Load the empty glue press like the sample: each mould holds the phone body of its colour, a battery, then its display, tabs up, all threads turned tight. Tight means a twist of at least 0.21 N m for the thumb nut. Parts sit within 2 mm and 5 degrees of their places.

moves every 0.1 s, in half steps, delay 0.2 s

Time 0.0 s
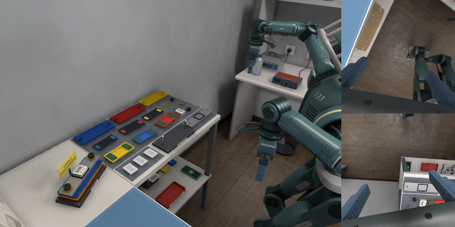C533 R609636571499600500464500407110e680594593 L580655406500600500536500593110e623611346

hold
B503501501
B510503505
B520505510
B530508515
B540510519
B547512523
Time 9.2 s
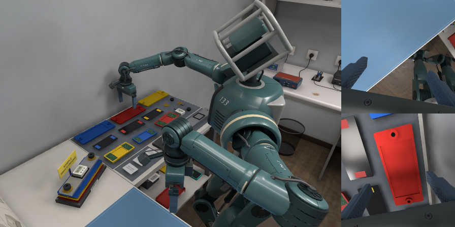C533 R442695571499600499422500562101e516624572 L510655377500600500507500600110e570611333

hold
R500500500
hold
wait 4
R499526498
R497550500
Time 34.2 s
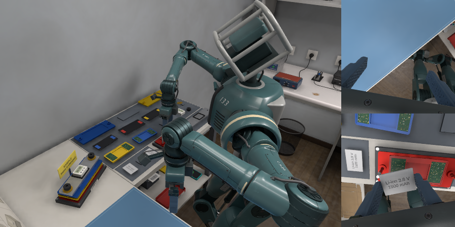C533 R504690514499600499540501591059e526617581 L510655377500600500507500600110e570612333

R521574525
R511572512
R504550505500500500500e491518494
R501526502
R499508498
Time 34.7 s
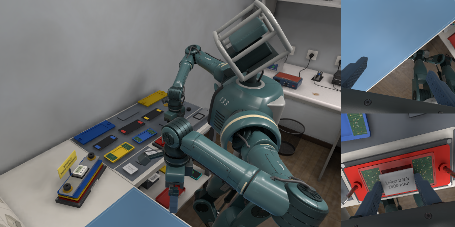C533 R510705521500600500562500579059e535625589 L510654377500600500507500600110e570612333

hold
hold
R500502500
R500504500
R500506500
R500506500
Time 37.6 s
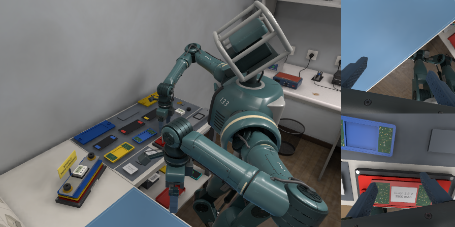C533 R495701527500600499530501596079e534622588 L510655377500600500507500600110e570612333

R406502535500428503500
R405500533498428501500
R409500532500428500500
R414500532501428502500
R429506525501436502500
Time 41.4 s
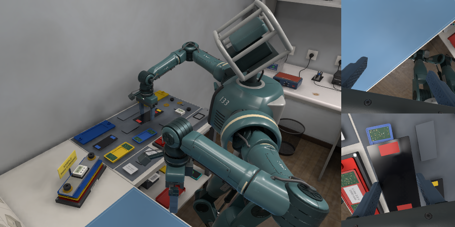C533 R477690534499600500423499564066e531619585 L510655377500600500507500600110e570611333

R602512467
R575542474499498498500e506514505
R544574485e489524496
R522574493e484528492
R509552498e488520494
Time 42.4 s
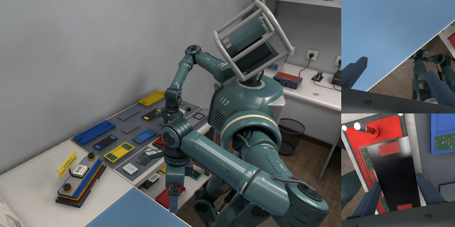C533 R506707524500600500422500562066e535625589 L510655377500600500507500600110e570612333

R510500493
R518500487
R518502487
R511504492
R506506495
R503506498
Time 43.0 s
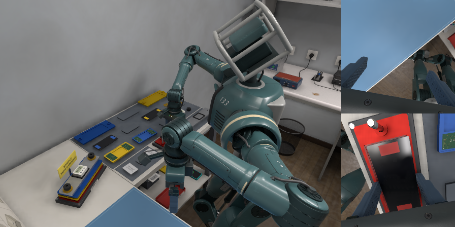C533 R510707522500600500422500562066e534625588 L510655377500600500507500600110e570612333

R500504500
R498504501
hold
R500500500
hold
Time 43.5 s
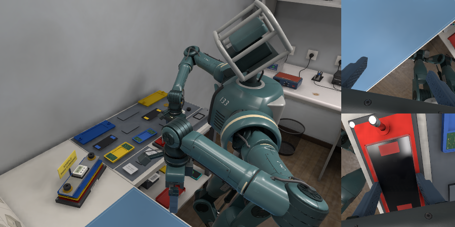C533 R510708521500600500422500562066e534626588 L510655377500600500507500600110e570612333

hold
R500498500
R500496500
hold
R500500500503500500500
R500502500
R500504500500500500500
hold
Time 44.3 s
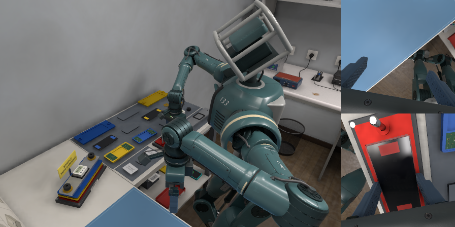C533 R510708521500600500422499562066e533626588 L510654377500600500507500600110e570612333

hold
R500498500
R500496500
hold
R500500500
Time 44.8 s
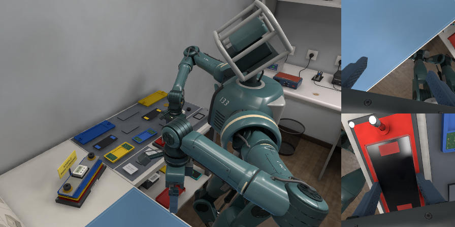C533 R510708521500600500422499562066e533626588 L510655377500600500507500600110e570612333

R500502500
R500504500
hold
hold
R500498500
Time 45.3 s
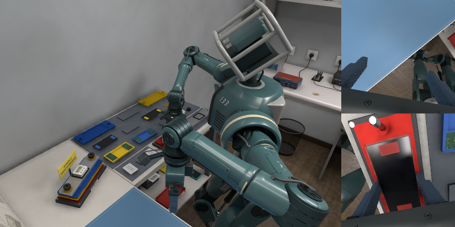C533 R510708521500600500422499562066e533626588 L510655377500600500507500600110e570612333

R500496500
hold
R500500500
R500502500
R500504500
hold
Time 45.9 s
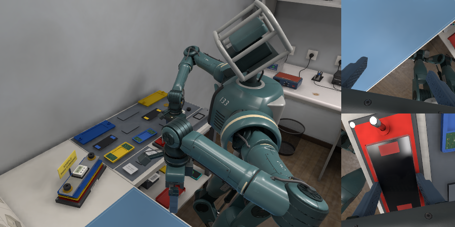C533 R510708521500600500422499562066e533626588 L510655377500600500507500600110e570612333

hold
R500498500
R500496500
hold
R500500500
R500502500
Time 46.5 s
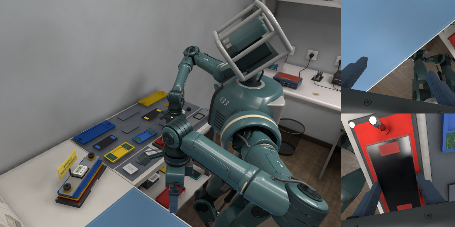C533 R510708521500600500422499562066e533626588 L510655377500600500507500600110e570612333

R500504500
hold
hold
R501498502
R500496500
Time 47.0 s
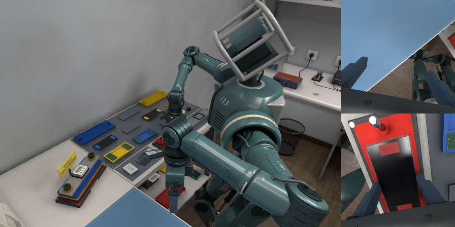C533 R510708521500600500422500562066e533626588 L510655377500600500507500600110e570612333

hold
R500500500
R500502500
R500504500
R500502500
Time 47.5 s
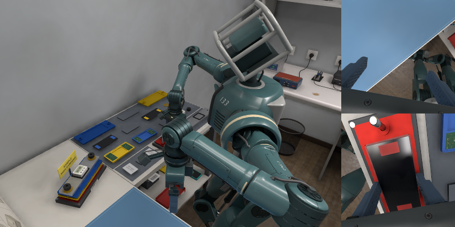C533 R510708521500600500422499562066e533626588 L510655377500600500507500600110e570612333

hold
hold
R500500500502500499510
R500500500502500499509
R500500500
hold
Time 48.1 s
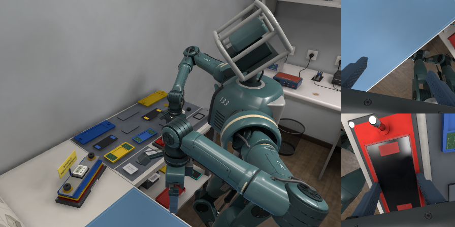C533 R510708521500600501422500562072e533626588 L510655377500600500507500600110e570612333

hold
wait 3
R500472500
R498442504500500500526
R490428527
R482432553e562476534
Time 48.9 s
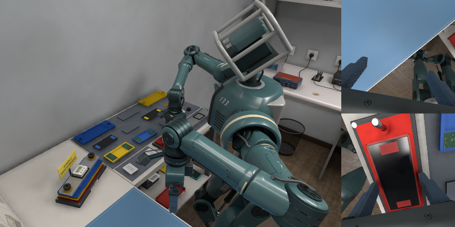C533 R510704521500600501422499562075e534625588 L510655377500600500507500600110e570612333

R473456577e575492537
R466484595500500500500e573510531
R465498603500500500500e570518528
R465500603e556514518
R466502602
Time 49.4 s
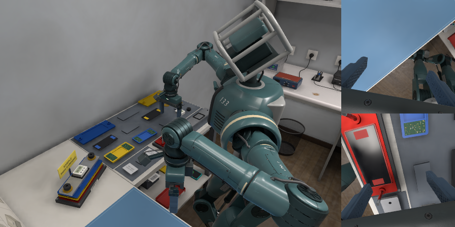C533 R503692541500600500422500562101e550622596 L510655377500600500507500600110e570612333

R463502602
R465502603
R465502603
R465502603
R465500603500502500500
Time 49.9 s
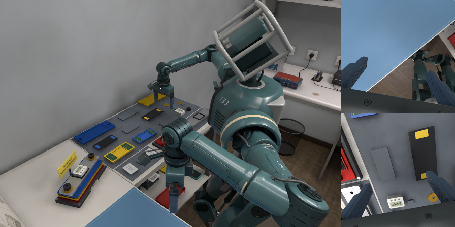C533 R494692570500600500422500562101e562626599 L510655377500600500507500600110e570612333

R463500605
R463500602e475490493
R463500602e467490492
R463500602e459492488
R467510599
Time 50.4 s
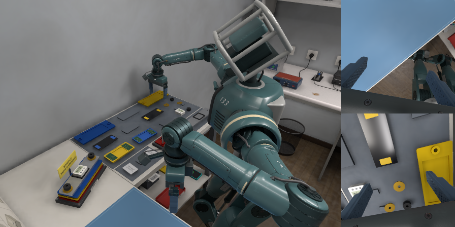C533 R484692599500600499422500563101e559626599 L510655377500600500507500600110e570612333

R466516592
R476528562
R487534530
R496522511
R498508501
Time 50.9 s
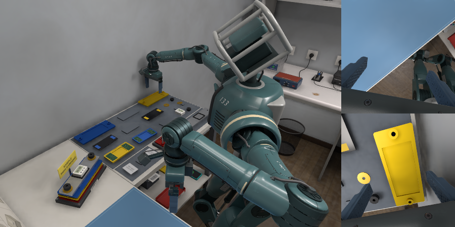C533 R476697621500600499422500563101e546626594 L510655377500600500507500600110e570612333

hold
hold
R497524502
R494548502
R494552502500498500500
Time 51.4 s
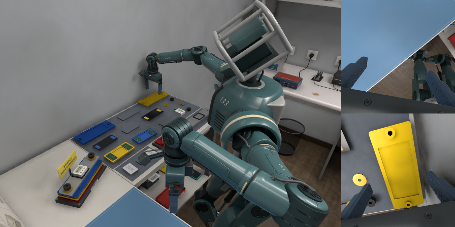C533 R476699622499600500422500563101e544627594 L510655377500600500507500600110e570612333

R496542501
R498532501
R500526500
R500514500
hold
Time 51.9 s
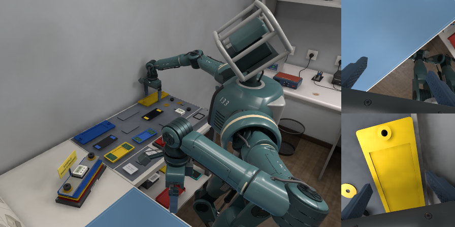C533 R475711622499600500422500562101e540633592 L510655377500600500507500600110e570612333

R500500500
R500500500500500500477
hold
hold
hold
hold
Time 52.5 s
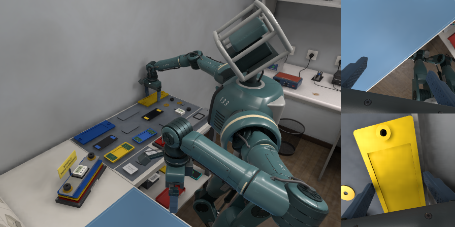C533 R474712622499600500422500562087e540633591 L510655377500600500507500600110e570612333

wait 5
R500474500
R500446497
R504422485
R509412468
R518426444e551464519
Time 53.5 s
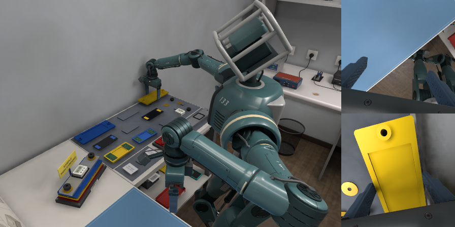C533 R475707622499600500422500562086e541631592 L510654378500600500507500600110e570612333

R524448422
R529474409
R533490403
R533498401
R533500401
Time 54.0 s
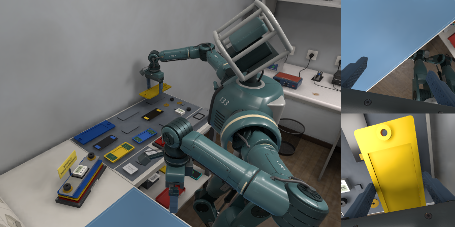C533 R480690605499600500422499562086e555624597 L510655377500600500507500600110e570612333

R532500402
R532500402
R533500403
R533498401e493492498
R532498402e485488496
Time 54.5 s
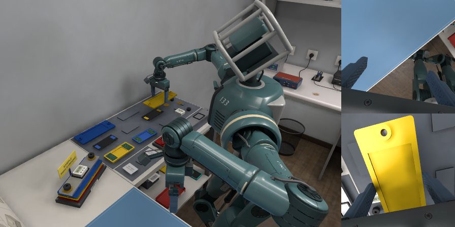C533 R489690578499600501422499562086e562626599 L510655377500600500507500600110e570612333

R532498402e475488493
R532500402e466488491
R533500403e458488487
R533500403e449486481
R532498402e439482475
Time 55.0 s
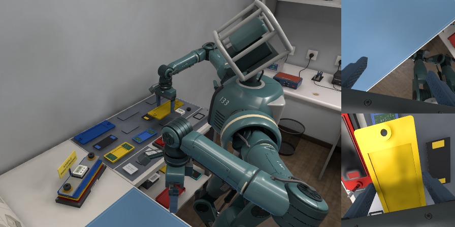C533 R497690554499600501422499562086e556623598 L510654377500600500507500600110e570612333

R531498405e435478469
R531502410e431480464
R522512436
R513518463
R505512484
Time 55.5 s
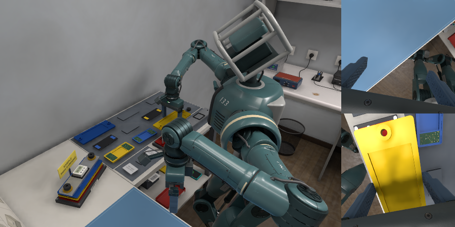C533 R507690525500600501422499562086e540618590 L510655377500600500507500600110e570612333

hold
hold
hold
R501510502
R501520502
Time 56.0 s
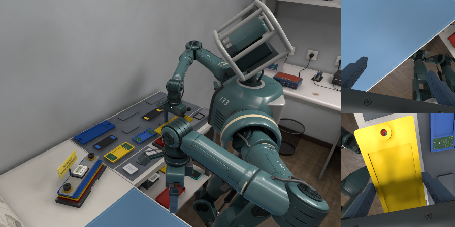C533 R509693519500600500422500562086e535618588 L510655377500600500507500600110e570611333

R501524502
R500522500
R500520500
R500518500
R500510500
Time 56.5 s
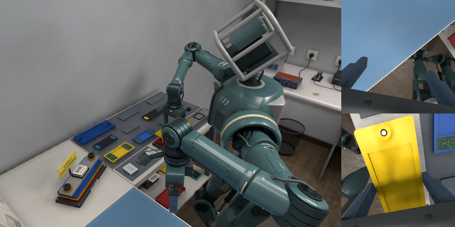C533 R509699520500600500422500562086e534621587 L510654377500600500507500600110e570611333

hold
hold
R500516500
R500534500
R500532500e490510493
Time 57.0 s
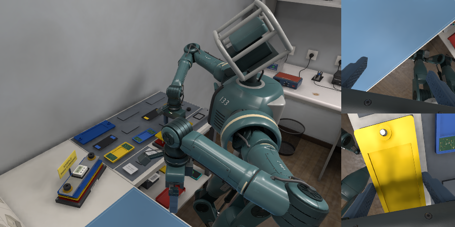C533 R509701520500600500422500562086e533622587 L510654377500600500507500600110e570611333

R500518500e494502495
R500506500501500502500
hold
hold
R500502500500500500510
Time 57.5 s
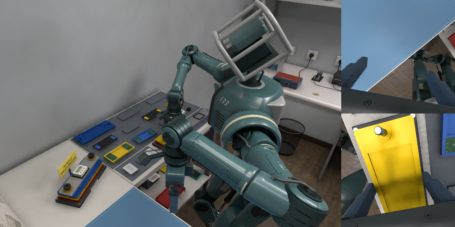C533 R509707520499600501422499562086e531624586 L510654377500600500507500600110e570612333

R500502500500500500509
hold
hold
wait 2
R500494500
R500472500
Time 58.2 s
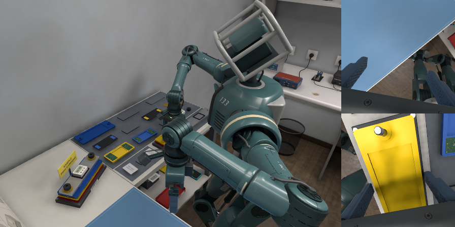C533 R509707520499600501422499562095e531624586 L510655377500600500507500600110e570612333

R495448496500500500485
R473436487
R449438475
R427460465
R413484460e442482446
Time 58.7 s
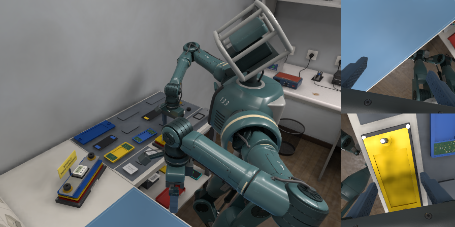C533 R506697518499600501422499562080e532620586 L510654377500600500507500600110e570612333

R409498458
R405500456
R407502455
R407502455498502501500
R408502456
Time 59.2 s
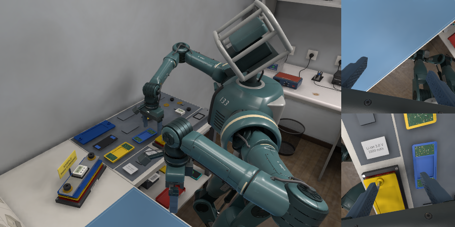C533 R481692506500600500422500562080e517617572 L510655377500600500507500600110e570612333

R405502456
R406504457
R409510458
R425536466
R444560474
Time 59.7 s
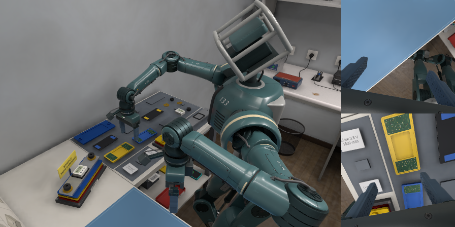C533 R455692494500600499422501563080e504621552 L510655377500600500507500600110e570612333

R468562487
R488548497
R497526502
R500508503501500502500
hold
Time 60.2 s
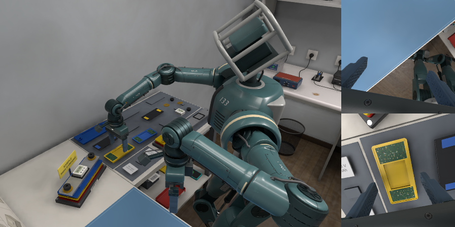C533 R445705488500600499422501563080e500631537 L510655377500600500507500600110e570612333

hold
R502514499
R502528496500498500500
R500530497
R500522500
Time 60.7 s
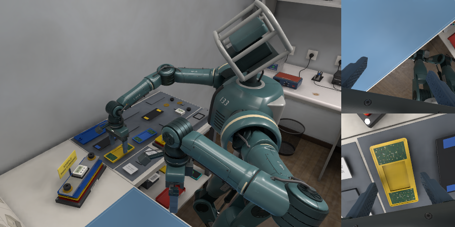C533 R445707488500600500422500563080e499632537 L510654377500600500507500600110e570612333

R500514500
hold
hold
R500498500500500500481
hold
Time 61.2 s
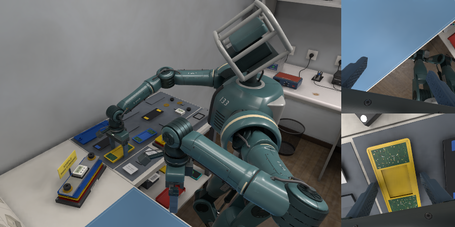C533 R445712488500600500422500562080e499635536 L510655377500600500507500600110e570612333

hold
hold
hold
R500500500498500501493
R500500500498500501504
R500500500500500500500
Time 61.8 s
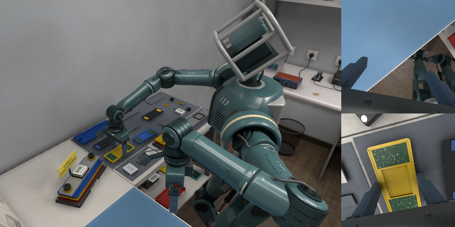C533 R445712488500600500422500562067e499635536 L510655377500600500507500600110e570612333

hold
hold
hold
hold
R501472502
R504442502e502460516
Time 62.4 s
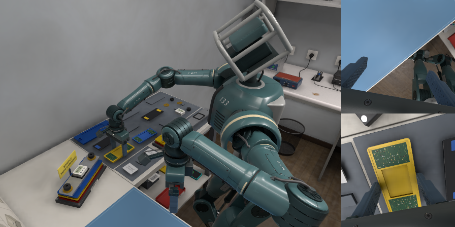C533 R445711488499600499422500562067e499635536 L510655377500600500507500600110e570612333

R520418510e507442532
R541414519
R565432534
R587460543
R596484549
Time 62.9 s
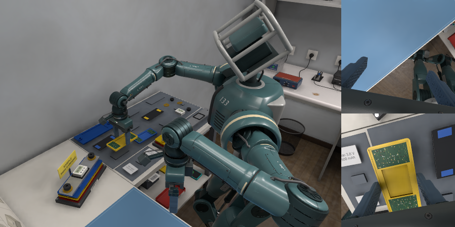C533 R449696490499600500422499562067e501624544 L510655377500600500507500600110e570612333

R599496549
R601500549
R600500551e552486571
R600500551
R601500549
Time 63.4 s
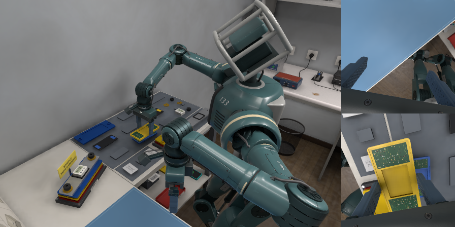C533 R478690505498600500422499562067e513617567 L510655377500600500507500600110e570612333

R601502549
R596506549
R580530540
R563556531e536526528
R535560517
